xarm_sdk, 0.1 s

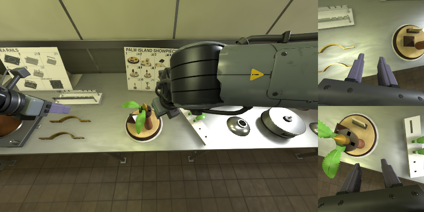R 449 -25 268, 23 11 -97, 42 -91 0, 45. L 467 377 284, 43 -15 -89, -33 -95 0, 32. Base. Camera 231 -2 635, 56 -1 -83, -2 -100 0
right.set_servo_cartesian([448.8, -25.3, 267.6, 179.9, -14.6, 25.1])
right.set_gripper_position(411)
left.set_servo_cartesian([466.9, 376.8, 283.7, -180.0, -27.1, -19.0])
left.set_gripper_position(291)
base.move(0.0, 0.0, 0.0)

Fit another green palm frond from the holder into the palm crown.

right.set_servo_cartesian([459.8, -54.6, 255.8, 179.7, -12.1, 34.1])
left.set_servo_cartesian([467.0, 376.9, 283.9, -179.9, -27.0, -19.0])
base.move(0.0, 0.1, 0.0)
